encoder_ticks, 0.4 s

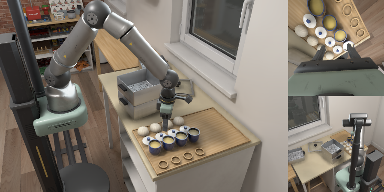R joints 41 34 4 102 -3 44 -2, 449 -319 140, 0 1 -100, -56 -83 0, 72. Torso joints 494. Base. Camera 52 -1066 837, 30 78 -55, 93 -37 -1
2515,2436,2093,3213,2016,2546,2027,72,494,0,0,2048

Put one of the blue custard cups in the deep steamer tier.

2527,2516,2076,3178,2020,2500,2035,72,494,0,0,2048
